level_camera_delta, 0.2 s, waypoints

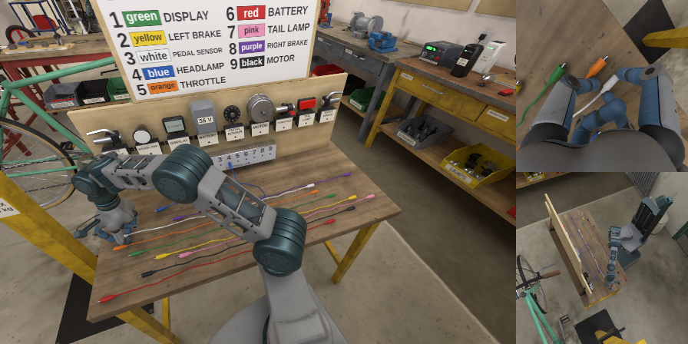R -439 652 384, -8 100 -3, -33 0 94, 15, tips 0 -18 158, 46 0 157, 0 16 156, 23 0 98. Base. Head -27 43. Camera 670, 0 69 73, 100 0 0

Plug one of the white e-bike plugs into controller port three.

R500500500500500500493t500504500i499500500m500496500r500500500 B500500500 E501500
